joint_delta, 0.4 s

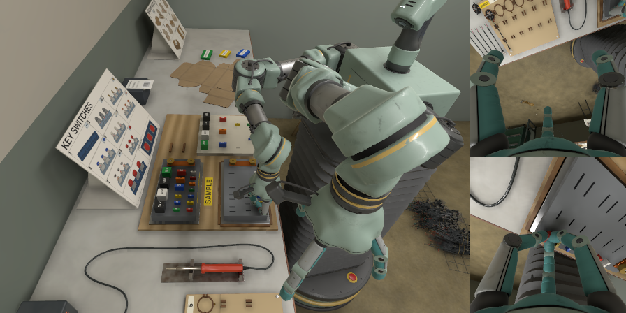R joints 92 -8 -98 87 -118 98 -14, 409 141 59, 0 0 -100, -19 -98 -1, 0, tips 0 -8 144, 5 6 143, -4 6 144. L joints 114 -10 75 86 -59 -141 61, 430 439 353, 0 0 -100, 0 -100 0, 142, tips 0 82 147, 71 -41 147, -71 -41 147. Torso joints 307. Base. Camera 617 605 754, -17 -69 -70, -98 21 4

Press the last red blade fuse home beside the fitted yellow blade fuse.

R485497488490494490499549t500532473i465476456m536475455 L500502502495500501503500 B500500500
